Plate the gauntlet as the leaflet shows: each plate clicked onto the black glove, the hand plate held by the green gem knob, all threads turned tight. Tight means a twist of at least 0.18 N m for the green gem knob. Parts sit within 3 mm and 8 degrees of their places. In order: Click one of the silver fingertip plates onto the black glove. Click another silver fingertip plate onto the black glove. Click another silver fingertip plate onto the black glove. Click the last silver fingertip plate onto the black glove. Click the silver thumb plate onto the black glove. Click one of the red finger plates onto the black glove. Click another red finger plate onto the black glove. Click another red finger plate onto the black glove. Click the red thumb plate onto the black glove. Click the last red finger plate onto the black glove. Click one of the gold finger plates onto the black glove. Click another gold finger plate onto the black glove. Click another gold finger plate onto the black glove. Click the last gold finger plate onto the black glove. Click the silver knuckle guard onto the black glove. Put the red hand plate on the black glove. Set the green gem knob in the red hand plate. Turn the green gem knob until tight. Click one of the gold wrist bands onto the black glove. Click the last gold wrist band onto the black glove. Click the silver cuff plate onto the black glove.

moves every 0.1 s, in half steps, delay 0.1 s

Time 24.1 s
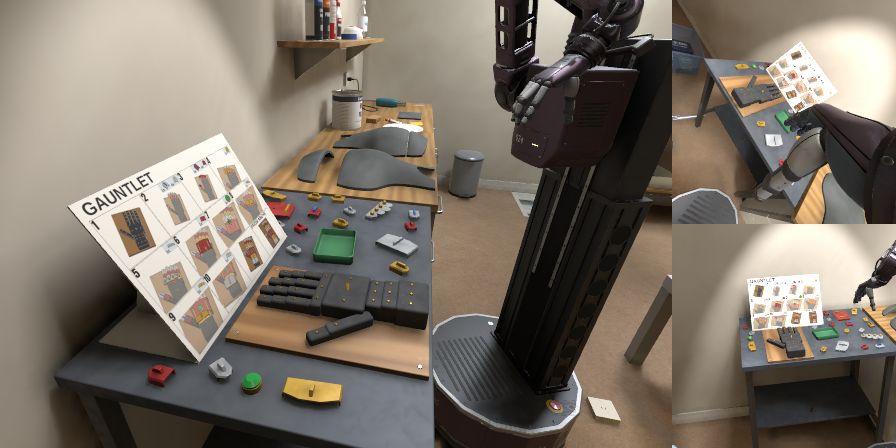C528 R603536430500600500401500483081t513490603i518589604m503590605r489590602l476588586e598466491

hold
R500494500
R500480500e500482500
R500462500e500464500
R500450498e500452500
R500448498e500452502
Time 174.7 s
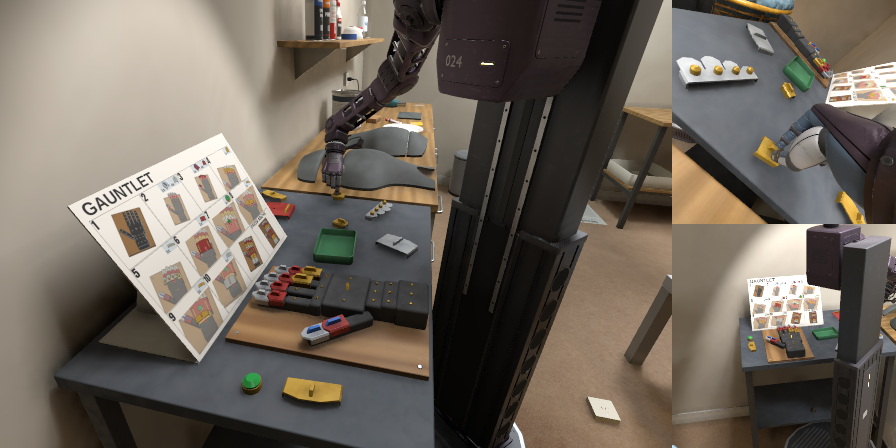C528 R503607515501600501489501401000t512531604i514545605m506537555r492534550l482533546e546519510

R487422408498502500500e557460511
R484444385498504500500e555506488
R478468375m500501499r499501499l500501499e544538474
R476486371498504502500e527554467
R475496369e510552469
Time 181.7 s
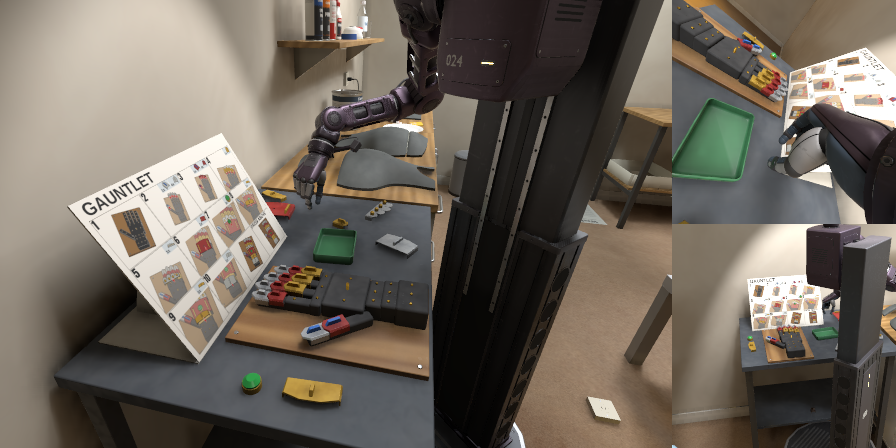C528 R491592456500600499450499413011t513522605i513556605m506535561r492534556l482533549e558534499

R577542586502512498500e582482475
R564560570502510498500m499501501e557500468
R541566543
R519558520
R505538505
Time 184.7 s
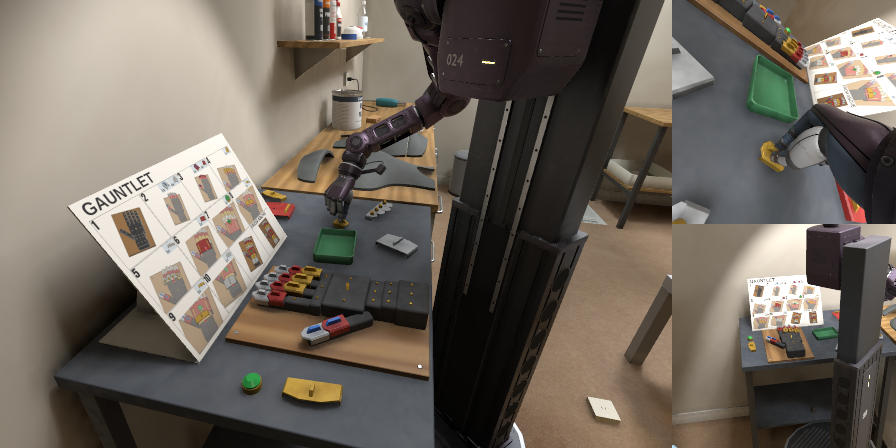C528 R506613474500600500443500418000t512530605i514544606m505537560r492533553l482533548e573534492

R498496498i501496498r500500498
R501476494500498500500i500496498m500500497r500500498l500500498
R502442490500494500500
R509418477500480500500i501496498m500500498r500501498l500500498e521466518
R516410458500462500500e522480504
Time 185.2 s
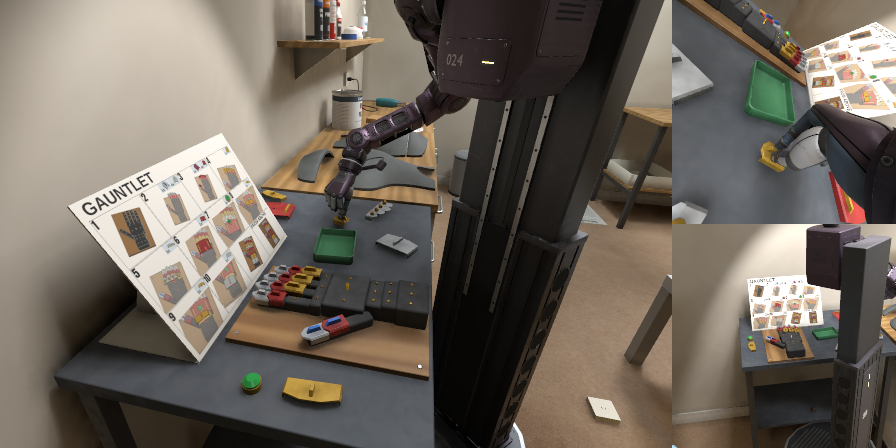C528 R506606473500600500445500416000t512530605i514544606m506537556r492533551l482533545e575529495

R526424440500446500500e508494500
R532448429500434498500e487496512
R533474423500428498500t502510497i500496498m500501499r500501499l500501500
R534490421500426498500e444496534
R534498421498424500500e432500534
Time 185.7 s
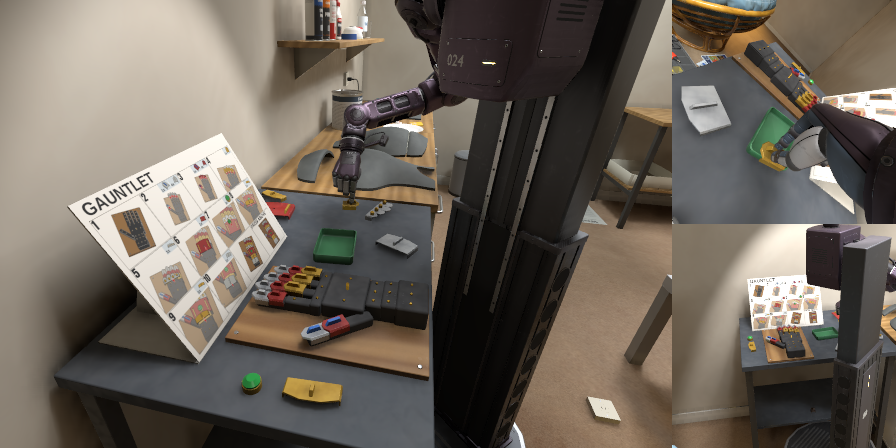C528 R513593458500600501491501400000t512530605i514544606m506537554r492535549l482534544e571528498

R534500421498424500500e414502534
R532500419498424500500e392506532
R528500420500424498500e364506526
R521500423498424498500e343510510
R513500425498424498500e335516488
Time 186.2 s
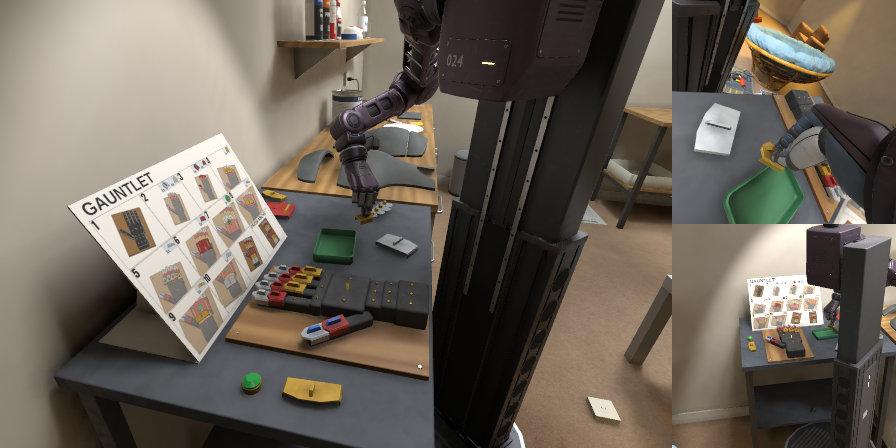C528 R521593440500600501552501415000t512530605i514544606m506538554r492535549l482534544e544529504

R504500427498424498500e343528461
R495500430500424500500e358536435
R489500431500426500500e373538418
R484500434500428498500e375526408
R478500437498430498500e367502400
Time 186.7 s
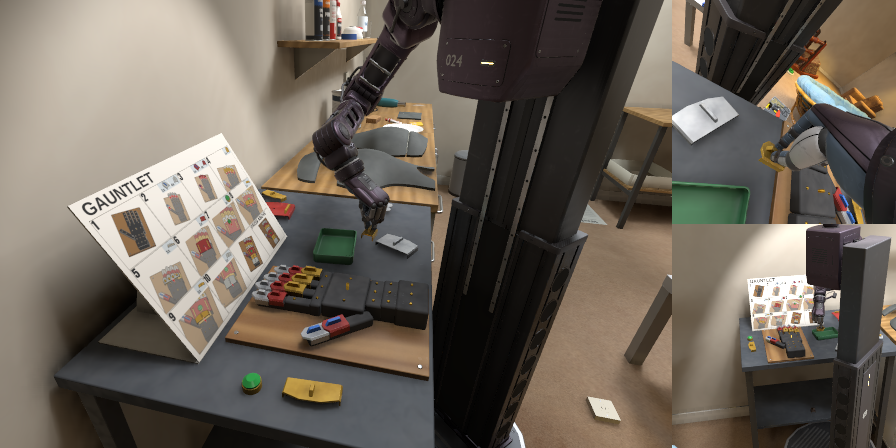C528 R521593424499600500590501456000t512530605i514544606m506538554r492535549l482534544e516536493

R469500439498428498500e359478389
R461498441500428500500e365462378
R452500442500426500500e379450366
R444500440500426500500e397440360
R438498443500426500500t503510497i501497498e416430357
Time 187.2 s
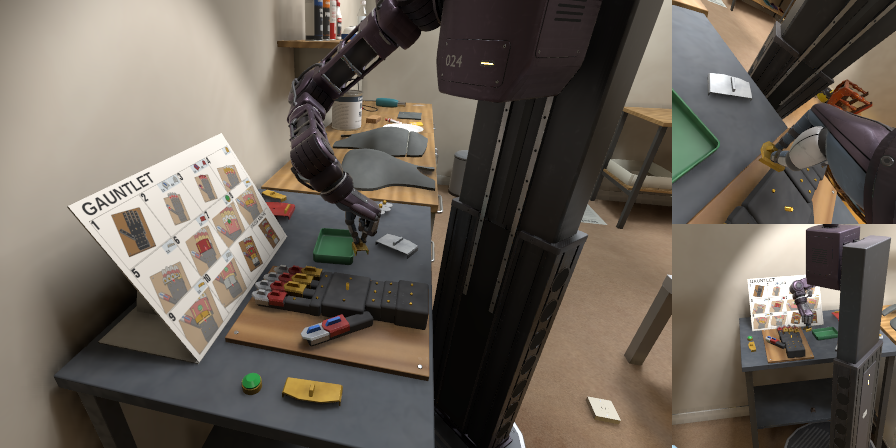C528 R513593409500600500598500522000t512530605i514544606m506538554r492535549l482534544e480529459

R435498447500428500500e438428359
R433498448500426500500e456426361
R433500448500428500500e476430365
R431502448500426502500e493438370
R433508448500428502500e509448380
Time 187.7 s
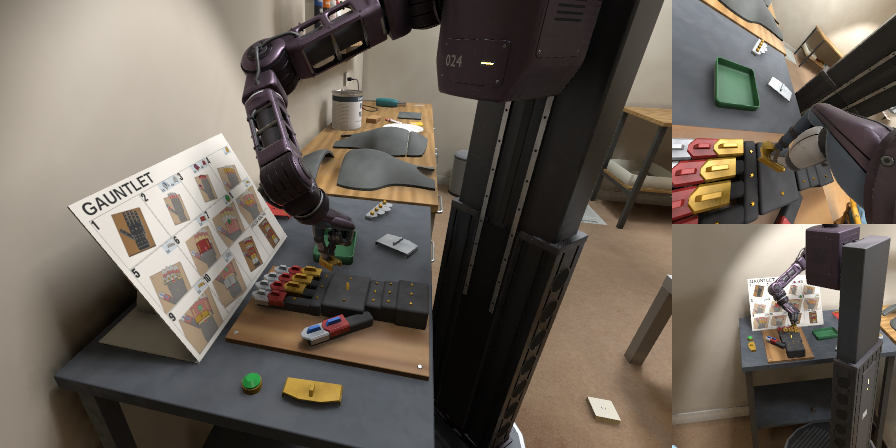C528 R496593396501600500567499574000t513530605i514544606m506538554r492535549l482534544e470512426

R437518449500432500500e524466389
R446530455500440500500e532490410
R463540468500456502500
R483542484500476502500
R495532495500490502500
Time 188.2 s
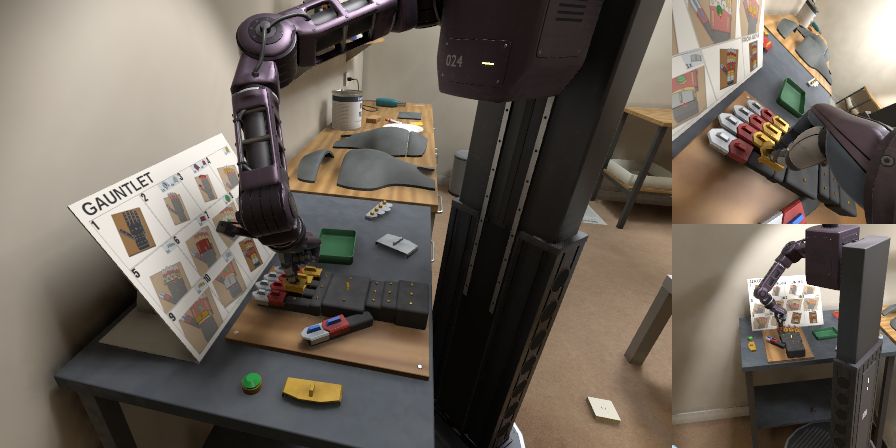C528 R483598386501600500527499596000t513530605i514544606m506538554r492535549l482534544e475509408

R500516500
hold
hold
R502500498
R502500498500498500500
hold
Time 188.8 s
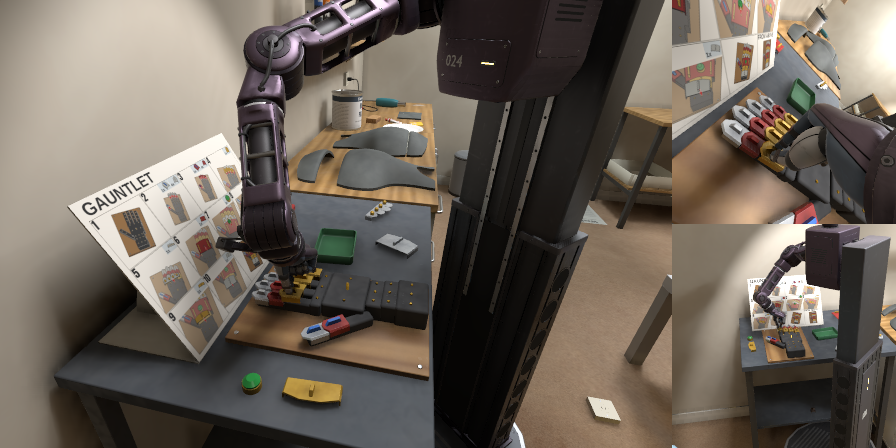C528 R482603385500600500522500597000t513530605i514544606m506538554r492535549l482534544e478512407

hold
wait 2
R506500501
hold
hold
R502498500
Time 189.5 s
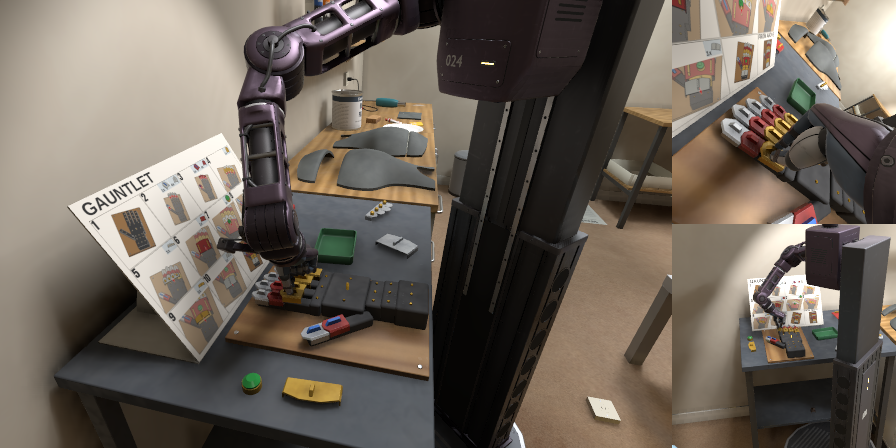C528 R482603385500600500521500598000t513530605i514544606m506538554r492535549l482534544e478512407

hold
hold
R502500500500504500500
R504502501504510501500
R506506503506512501500
R506510501506508501500
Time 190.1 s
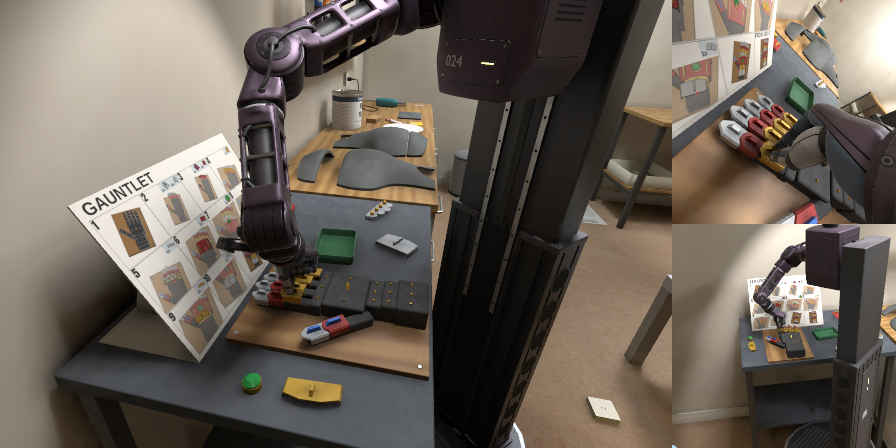C528 R482603386500600502525498597000t513530605i514544606m506538554r492535549l482534544e478513407

R502512500
R502512500
R502512500
R502512500
R502512500
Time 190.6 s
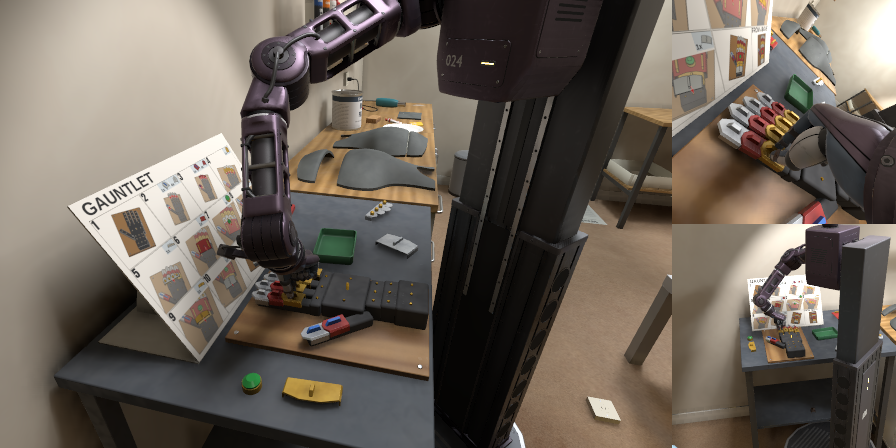C528 R482606386500600504528497596000t514531605i514544606m506538554r492535549l482534544e480516406

R502516500i500496497
R502520502
R504524503t500509497i501493496
R504528503
R500500500500500500500
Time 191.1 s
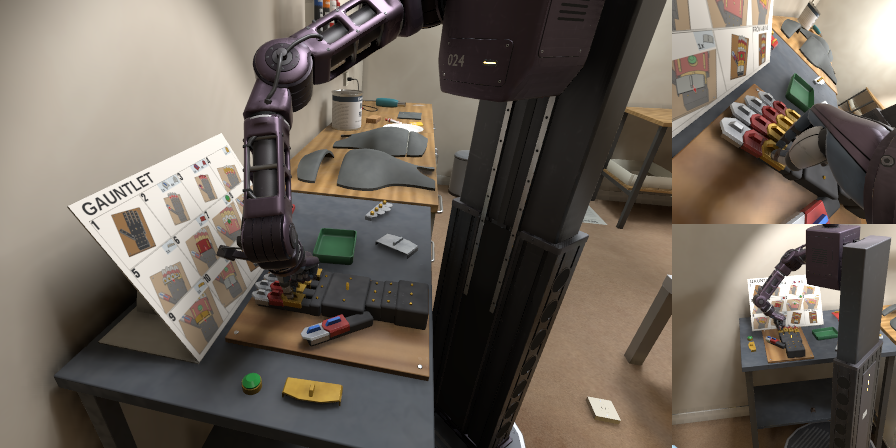C528 R482606385499600503528497596000t513532604i514546605m506538554r492535549l482534544e480516406

hold
hold
hold
hold
hold
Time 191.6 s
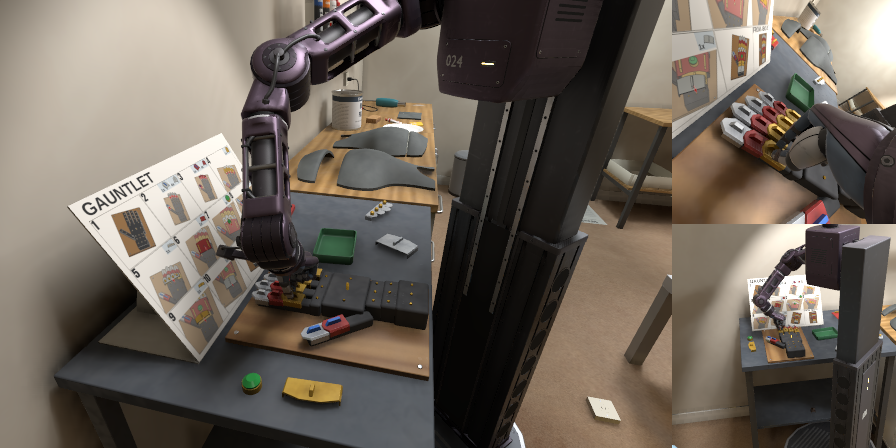C528 R482606385499600503528497596000t513532604i514546605m506538554r492535549l482534544e480516406

R500500500t501505499i501495499
R501494504t500501500i500499500
R508468520493504496500t500498500i500502500e468462530
R518442544485510495500t500497500i499504500e440434566
R534434578483520493500t500494499i499509500m500500501r500500501l500500501e432426599
R549444605488528489500t500481500i499519500m500499504r500499504l500500502e444446619
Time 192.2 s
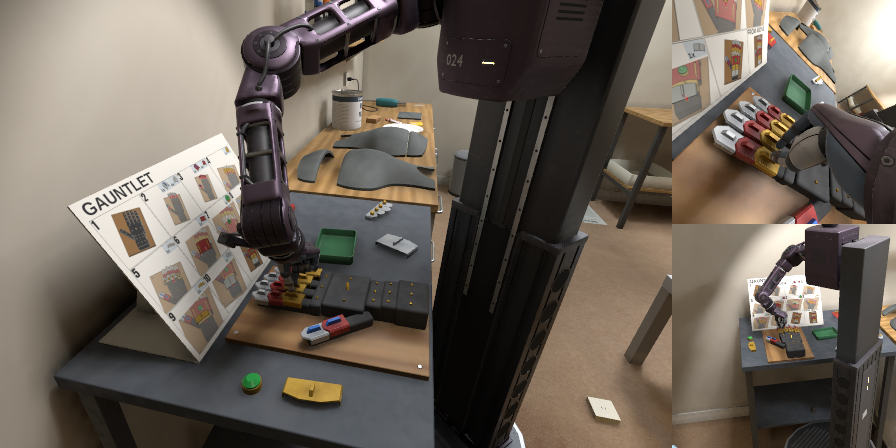C528 R484599390501600497532503595001t512529604i513549605m506538554r492535549l482535544e471507417

R556462619496532489500t500477500i499523500m500500504l500500503e462466621
R560476622500532490500i500517500m500499505r500500503l500498504e477480616
R560488622504530493500m499500504r500500502e490494614
R561492624507528493500m499500504l500499502e502508625
R561498624509526496500i500501500m500500502r500500502e515518631
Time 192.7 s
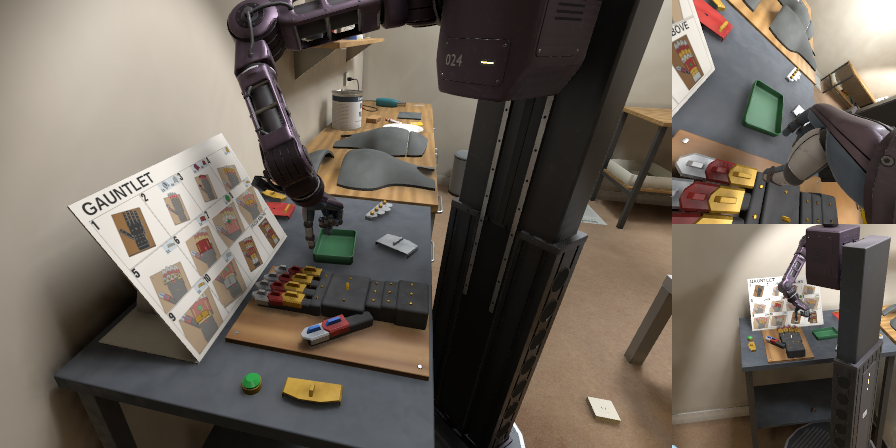C528 R497593419506600493555503584036t512506604i513573605m505537561r492534553l482533549e466502446

R562502622508524500500l501500501e526518627
R566504621508520502500r500500501e537518623
R569504617510514502500e542514610
R571504614510508502500r500499501e549514603
R574502612510502500500e549508591
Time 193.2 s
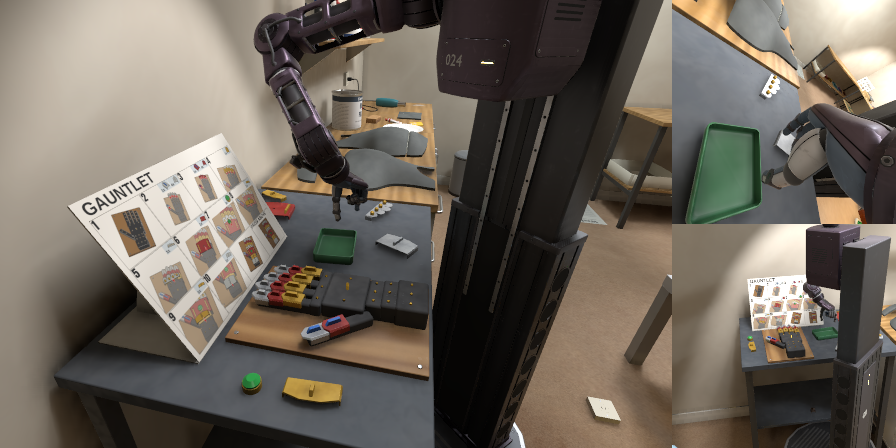C528 R513593449505600499568497573037t512505604i513573606m505537562r492534555l482533550e475506474

R580500610509496498500e555510584
R583502608509488498500e553510572
R578506611509482498500e556510566
R564514610507478497500e554504559
R538534607502478502500e553502553
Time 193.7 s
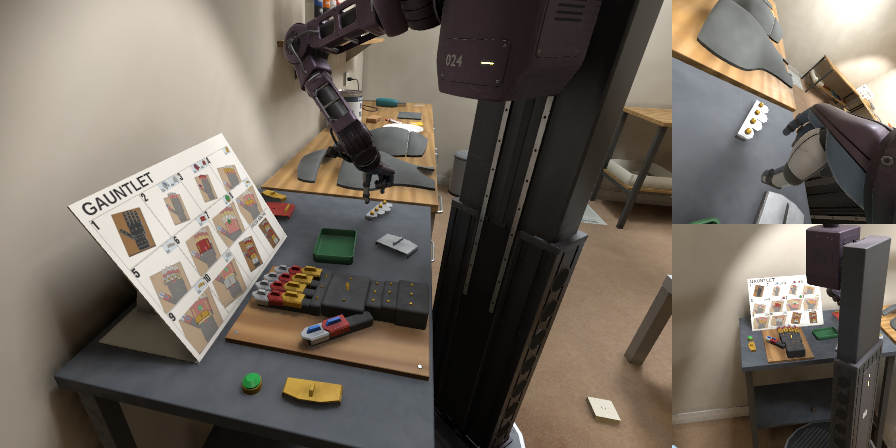C528 R530594474506600506563492577037t512505604i513573606m505537562r492533556l482533550e485508489

R513554598496480507500e547504542
R500558575492484509500e533506527
R499548547489490506500e521506516
R500530522491496504500e513504509
R500516508e509502508
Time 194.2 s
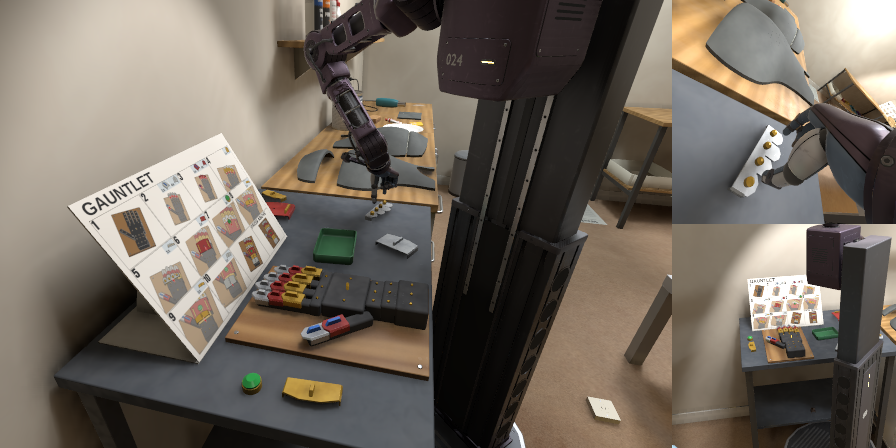C528 R534605495501600503551497586037t512505604i513573606m505537562r492533556l482533550e495510498

R500504502
hold
hold
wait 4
R499500496
R497500495
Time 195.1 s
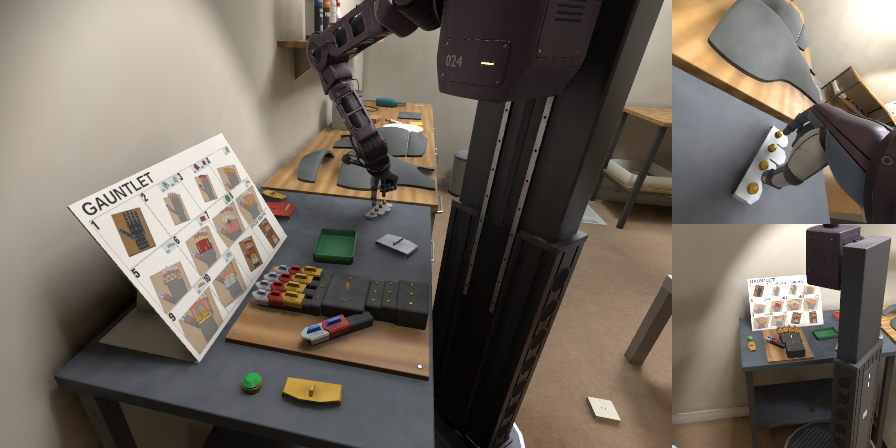C528 R534607497500600501551499586037t512505604i513573606m505537562r492533556l482533550e496510499

hold
hold
hold
R503518496498498500500t500505500i500496500
R503534494
R503534494i500496500
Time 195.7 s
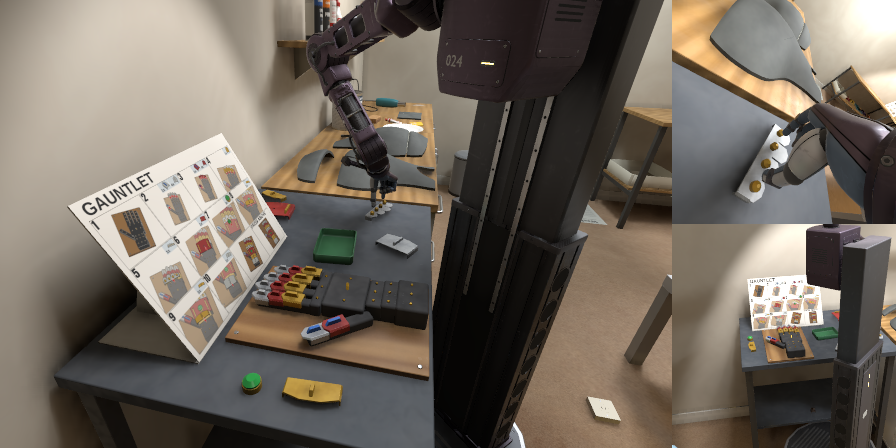C528 R534610496500600500550500586034t512507604i513571606m505537562r492533556l482533550e496511499

R500520498t500504500i500496500
Rt500504500i500496500
Rt500504500i500495500
Rt500504500i500495500
Rt500504500i500494500
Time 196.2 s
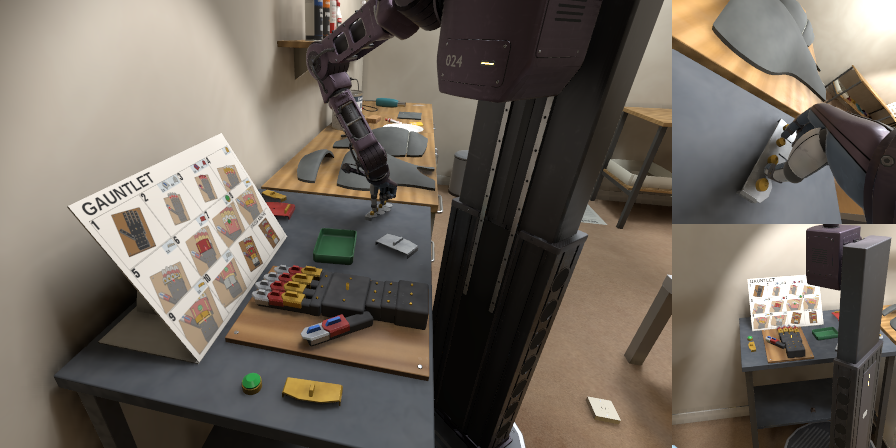C528 R534613496500600500550500586025t513513605i513565606m505537562r492533556l482533550e496515496

Rt500501500i500498500
Rt501505499i501494499r500500499
Rt500510498i501490498m500500497r500500497l500500498
Rt500512498i501488498
Rr500500497l501500498
R500496498t501513498i501488498m500500497l501500498
R500494498r500500498
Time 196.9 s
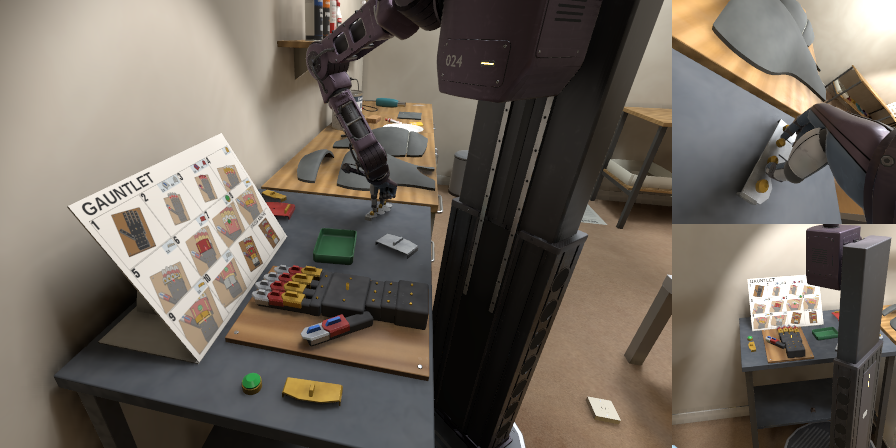C528 R534613496500600500550500586023t512514604i512563605m506537559r492533553l483533548e496515496

R500486498m500500497r500500498l500500498
R500476498
R501464496500502502500m500500498r500500498l500500498
R504452491500506502500
R509436473500518500500m500500498r500501498
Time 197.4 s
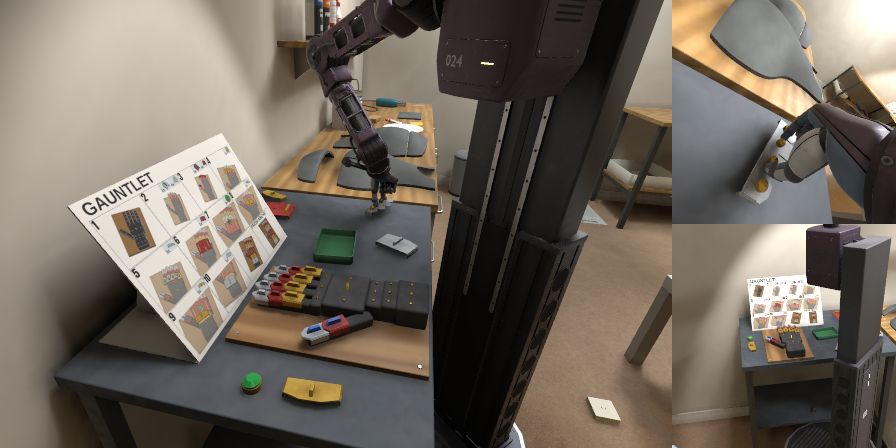C528 R534607495500600499552501586023t512514604i512563605m506537555r492533550l483533545e496510499

R514420448500534500500
R521426423500550500500
R524450407500562500500m500501499r499501499l500501499
R528476399500568498500
R529490396498572500500
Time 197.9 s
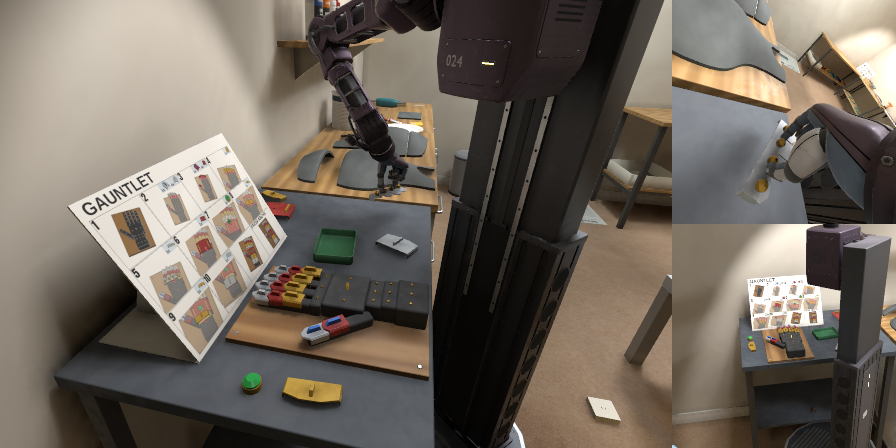C528 R539593478500600500582501558023t512514604i512563605m506538553r492535548l482534544e496503501

R527498395498572500500
R525500395500572500500
R518500396500572498500
R510500396498572498500
R497500400498572500500
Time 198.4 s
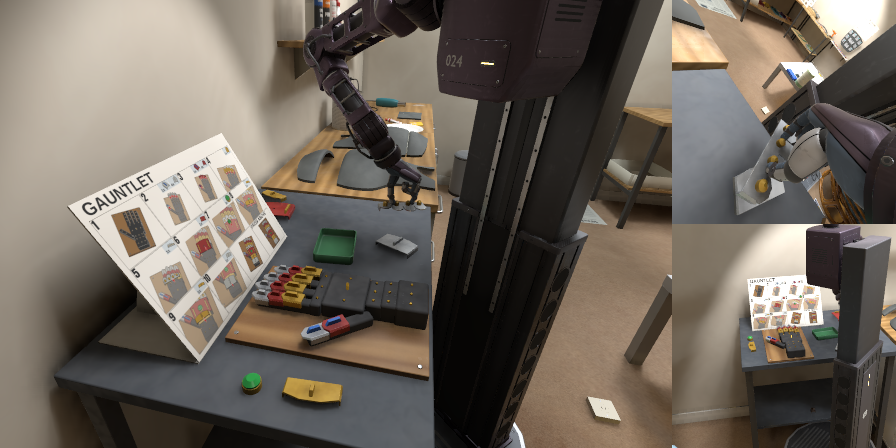C528 R544592456500600500600500507023t512514604i512563605m506538553r491535548l482534543e494510498

R485500401498574500500
R474500405498574500500
R463500407498574500500
R453500407500574500500
R442500411500572500500
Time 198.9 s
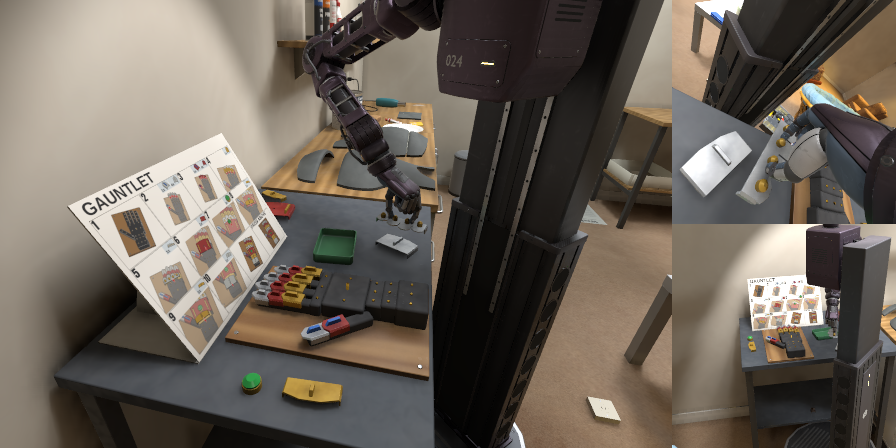C528 R538592433500600500586500448023t512514604i512563605m506538553r491535548l482534543e494515495

R433500416498570500500
R422500420498570500500
R415500422498570502500
R411500425500570502500
R410502427500568502500
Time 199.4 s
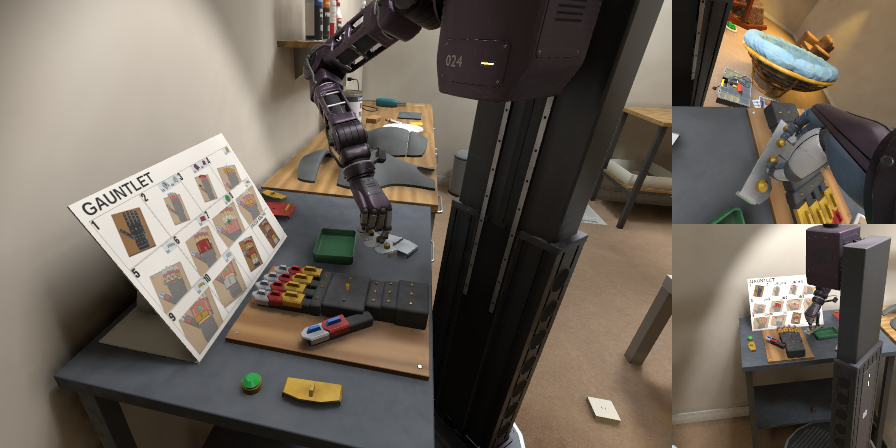C528 R518592412500600500537500407023t512514604i512563605m506538553r491535548l482534543e495521492

R408502427500566500500e505536474
R410510429498564500500e509544467
R411520432500564502500e514554460
R429534445500552502500
R454542463500534502500
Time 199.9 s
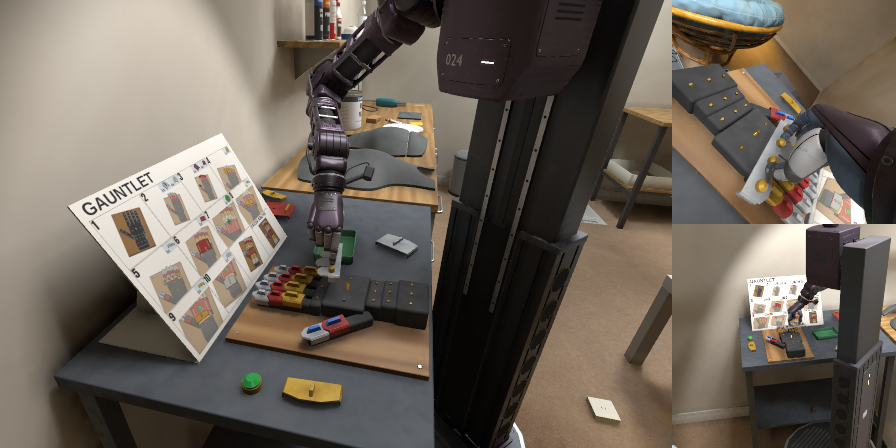C528 R498595396500600500487500401023t512514604i512563605m506538553r491535548l482534543e497532483

R475540481500518502500
R490526490500510502500
R497512495
hold
hold
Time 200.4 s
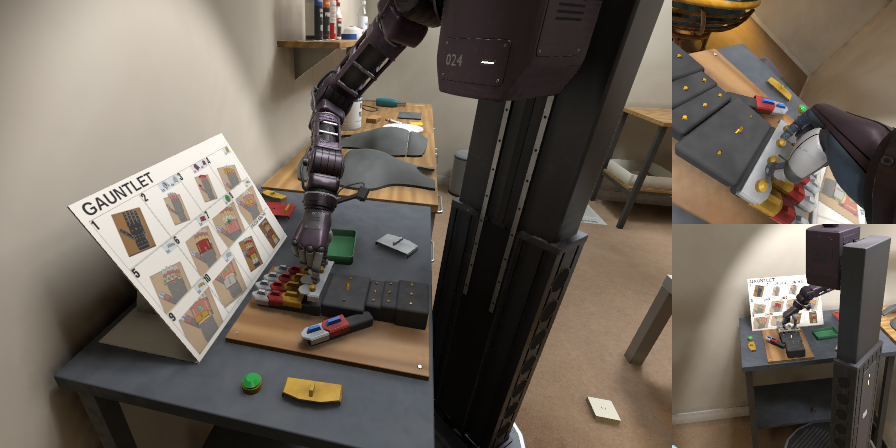C528 R494601394500600499478499402023t512514604i512563605m506538553r491535548l482534543e499537480

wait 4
R502504498500498500500
R502508498500496500500
R502510498
R500512498
R500514498
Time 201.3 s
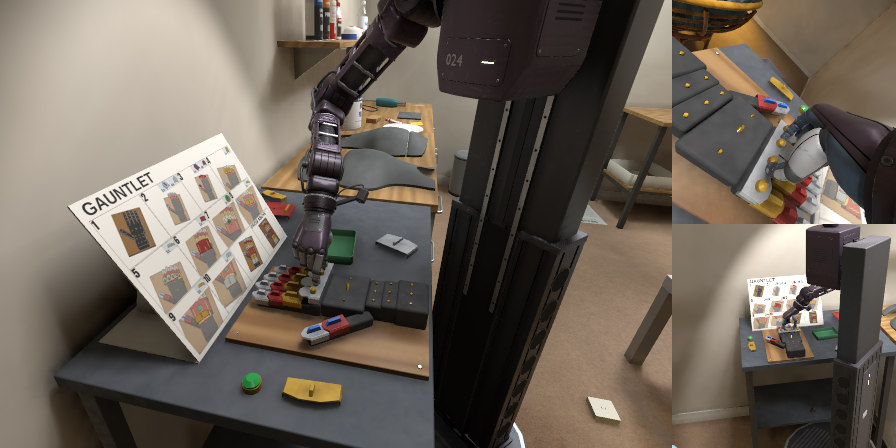C528 R494602393500600499480499402023t512514604i512563605m506538553r491535548l482534543e499537480

R500514498
R502512498
R502512498
R502512498
R500514500
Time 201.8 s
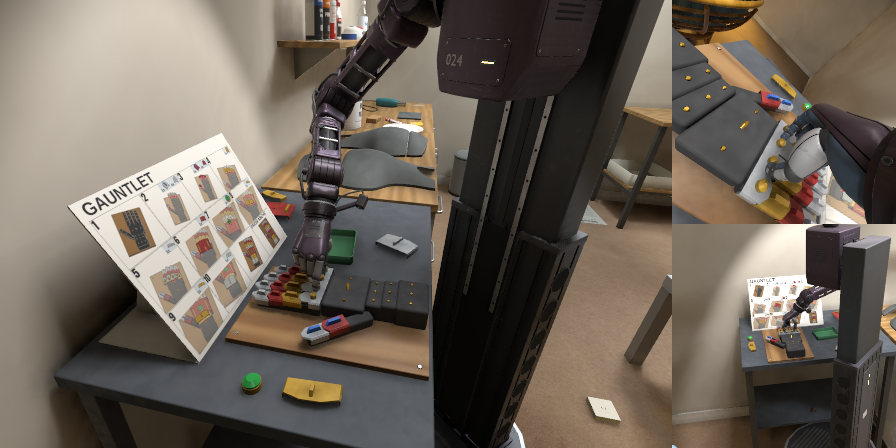C528 R494605393500600499480499402023t512514604i512563605m506538553r491535548l482534543e500538479

R500518500
R500524500
R500528500
R498502498500500500500
hold
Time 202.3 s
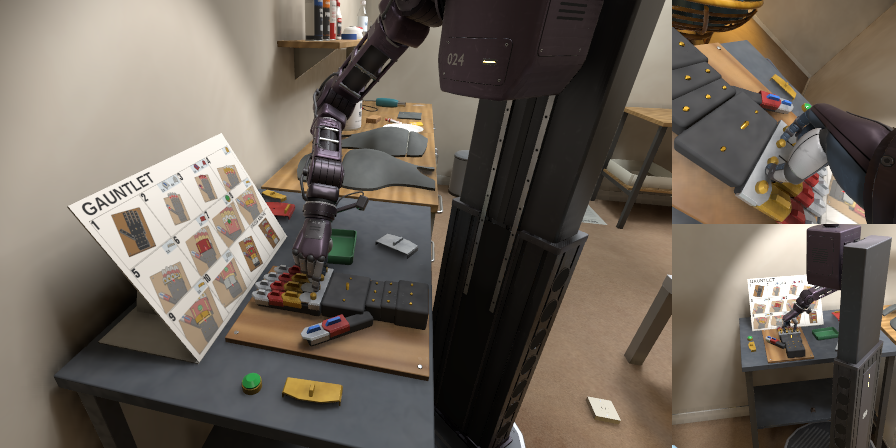C528 R494605393500600499480499402024t512513604i512561605m506538553r491535548l482534543e500538478

R498502498500500500500
hold
hold
hold
Rt501513499r500501499l500501500
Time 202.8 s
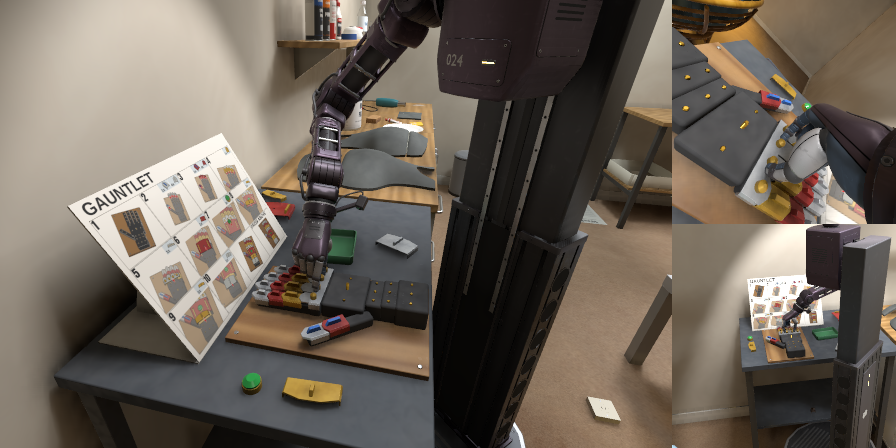C528 R494605393500600499480499402024t513514604i512562605m506538553r491535547l482534543e500538479

R502500500t500506499i501495499
R502496500t500499500i500501500r500499500l500499500
R500474498t500497500i500502500r500499501l500499500
R500448498t500495500i500503500
R500436498t500494500i500508500m500499503r500500502l500500501
R502440500t500496500i500507500m500499506r500498502l501499503
R500462498m500499506r500499504l501499505
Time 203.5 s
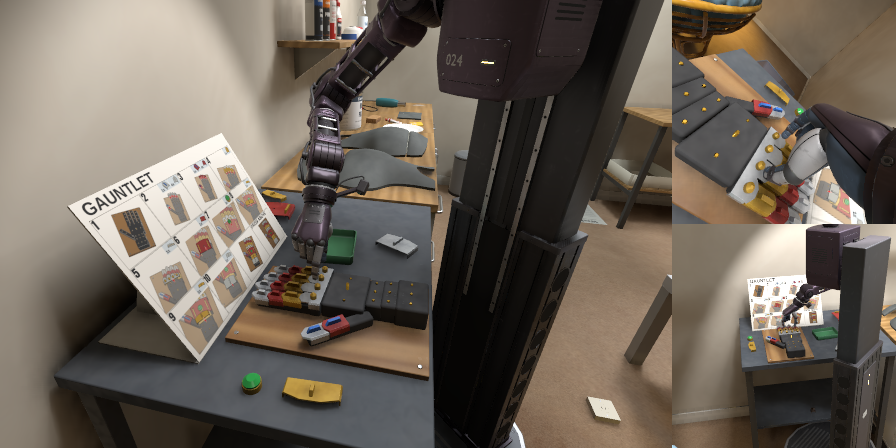C528 R494595393499600499480499402033t512508604i512570605m506537556r492534549l482533545e498534481

R500484498m500500505
Rm500500504
Rr500500502l500500502
hold
Rr500500502
hold
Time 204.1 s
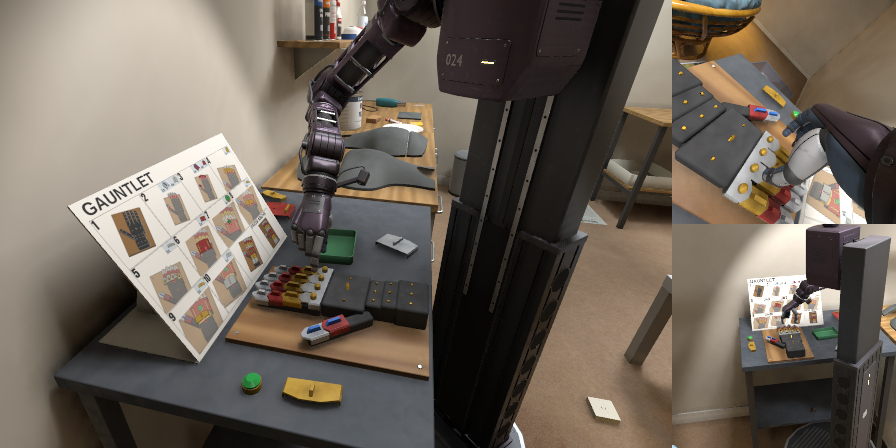C528 R494593393500600499480499402034t512507604i512571605m506536562r492533554l482532550e497534482

hold
Rr500501501
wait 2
Ri500501500
Rt500496501i500505501
Rt500490501i500511500
Rt500485499i500514498
Rt501487498i501512498
hold
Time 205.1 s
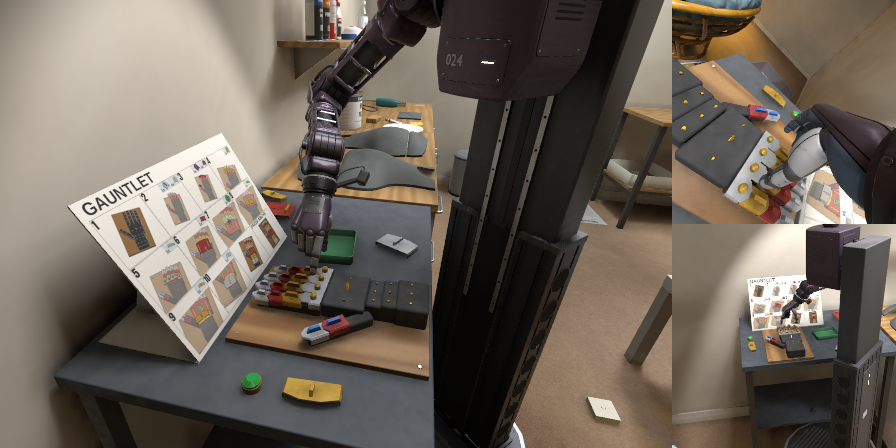C528 R494593393500600499480499402053t512495605i512584605m506536562r492534555l482532550e497534482

Rt500496499
hold
hold
R484500531500514500500t500508501i500491501
R467500567500528500500t500512497i500488497
R452500599502540500500t500512494i500488492
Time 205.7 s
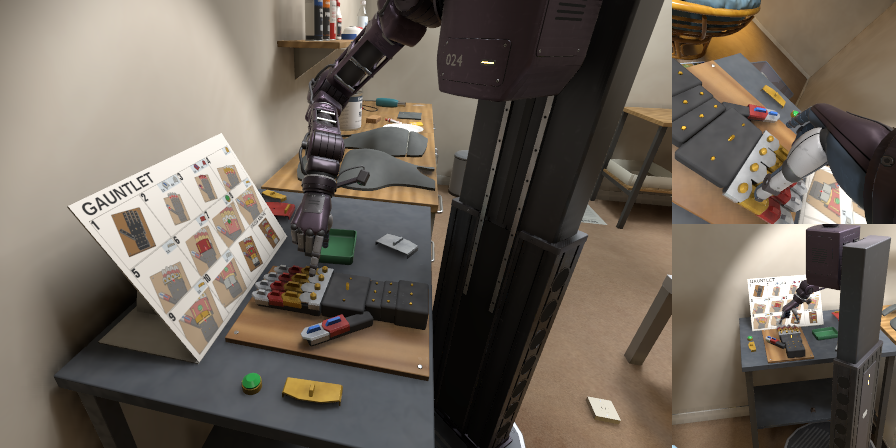C528 R494593395500600499478499403058t513491604i513587605m506536562r492534555l482532550e498533483

R450500608502544500500t500512488i500488487
R447500614502548500500t500511489i500490490
R449500614500550500500t500512493i500490495
R453500613500550500500t501510497i501491499
R457500616502550500500t501506499i501495500
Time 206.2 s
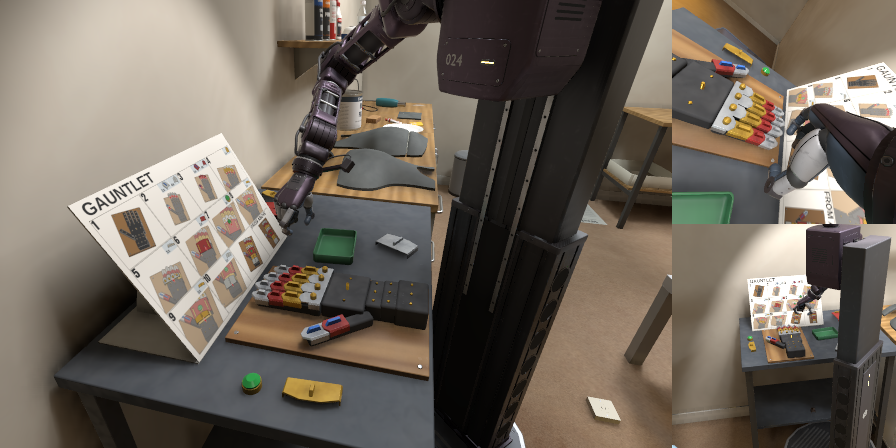C528 R480592424500600499440500420024t513514591i513564592m506536562r492534555l482532550e504515502

R460500619502552500500i501495500
R467500618502554500500t500502500i500499500e503428527
R477500620502554500500t499499500i500496499m500500499r500500499e491426517
R485500619502554500500t500503500i500497500m500500501r500499500e467420500
R499500618502556500500t500504500e445420481
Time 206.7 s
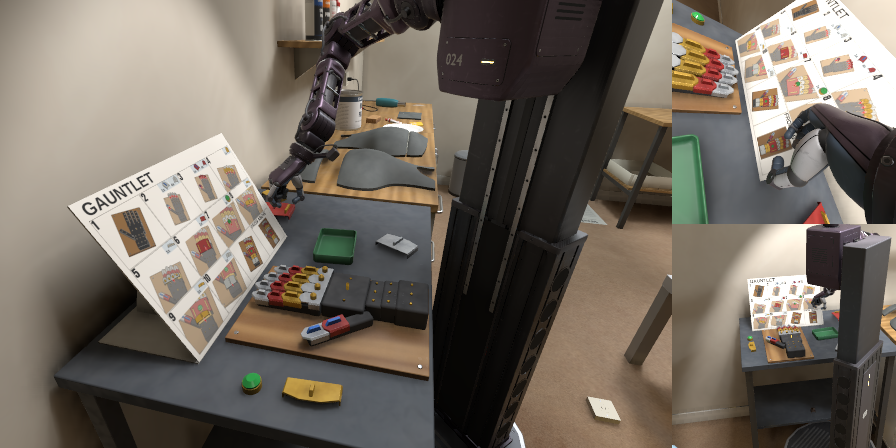C528 R472592454500600500412500453016t513518591i514558591m506537562r492534555l482532550e503497508

R510498616502558500500t501503500i500500501m500500501e438432472
R516498615502558502500t500502499i500497499m500500499r500501500e459454480
R514500617502558502500t500501500i500500499m500500499e480470490
R487508609502550500500t500501499i500498499e496488501
R449518594502540500500t501500500i500501500
